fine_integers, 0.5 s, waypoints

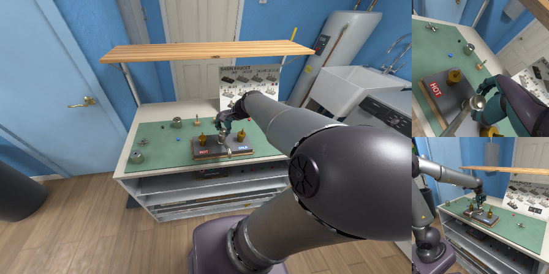R 485 0 129, -1 0 -100, 91 42 -1, 39, tips 15 20 125, 24 74 126, 6 74 126, -10 40 66, -22 39 60. Base. Head -7 46. Camera 21 143 580, 69 -9 -72, -13 -99 0
48532,30,12899,-16854,-26471,113,3946,1511,1990,12471,2391,7431,12556,621,7440,12562,-1009,3989,6554,-2170,3907,5965,0,0,0,-1301,8001

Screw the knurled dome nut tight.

48627,-172,12929,1338,-31429,43,3962,1499,2003,12471,2388,7413,12553,620,7441,12558,-1013,3993,6570,-2127,3922,5879,3,-15,0,-1299,8001
